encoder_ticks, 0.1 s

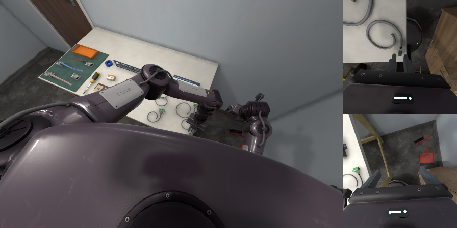R joints -13 4 8 119 -13 -87 28, 440 -288 151, 32 -12 -94, -34 -94 0, 110. L joints 68 -15 -117 55 -74 11 143, 323 -68 40, -34 13 -93, -34 -94 0, 20. Torso joints 845. Camera 112 11 752, 38 9 -92, 23 -97 0
1894,2094,2134,3404,1896,1062,2367,110,2817,1878,716,2677,1210,2168,3678,20,845

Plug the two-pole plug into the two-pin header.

1895,2094,2134,3404,1896,1062,2367,110,2811,1874,712,2666,1213,2169,3674,20,845
